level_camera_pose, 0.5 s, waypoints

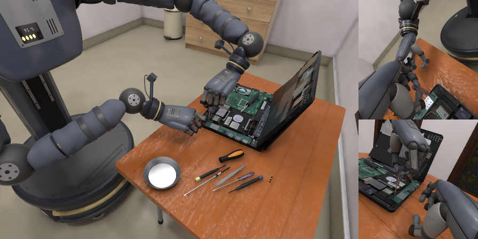R 64 459 467, 46 85 24, 87 -38 -32, 17, tips 17 25 106, 17 69 107, 6 44 74, -10 40 66, -21 40 59. L 121 414 516, -4 100 -5, 78 6 63, 1, tips 17 -34 107, 19 -55 108, 6 -45 63, -10 -43 56, -22 -42 51. Camera 1003, 2 68 74, 100 -3 0
R516615367546585524587462468017t500500500i500500500m500500500r500500500l500500500 L530604379496600495578506563001t500500500i500500500m500500500r500500500l500500500

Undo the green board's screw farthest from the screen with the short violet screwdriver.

R516615367546585525587463468017t500500501r500500499l499500499 L531604379501600494513506599000t503478486i504521483l501500500
